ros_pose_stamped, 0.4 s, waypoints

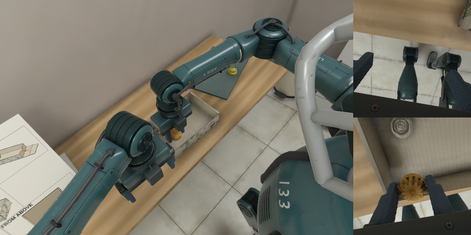R 439 6 899, 0 0 -100, -7 -100 0, 40. L 352 162 971, 0 1 -100, -6 -100 -1, 110. Base. Camera 142 222 1477, 47 -37 -80, -70 -70 -9
right_pose: {position: {x: 0.4389, y: 0.0061, z: 0.8991}, orientation: {x: 0.999, y: -0.034, z: 0.002, w: 0.000}}
right_gripper: {position: 0.0405}
left_pose: {position: {x: 0.3518, y: 0.1621, z: 0.9708}, orientation: {x: -1.000, y: 0.030, z: -0.001, w: 0.003}}
left_gripper: {position: 0.1100}
base: {forward: 0.0000, left: 0.0000, turn_left: 0.000}

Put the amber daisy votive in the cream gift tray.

right_pose: {position: {x: 0.4389, y: 0.0061, z: 0.8471}, orientation: {x: 0.999, y: -0.035, z: 0.002, w: 0.000}}
right_gripper: {position: 0.0372}
left_pose: {position: {x: 0.3513, y: 0.1626, z: 0.9708}, orientation: {x: -1.000, y: 0.029, z: -0.003, w: 0.001}}
base: {forward: 0.0005, left: -0.0003, turn_left: 0.000}
